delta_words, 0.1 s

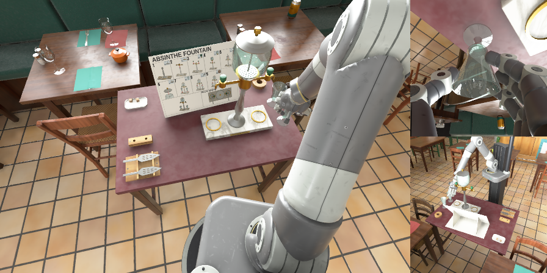R 397 727 588, 23 88 41, -86 -1 51, 57, tips 0 -44 176, 30 18 179, 0 37 178, -30 31 178. Base. Camera 1585, 0 86 51, 100 0 0

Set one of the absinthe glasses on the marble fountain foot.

R right 0 close 19t500515497i500494498m500492499r500492498 B500500500
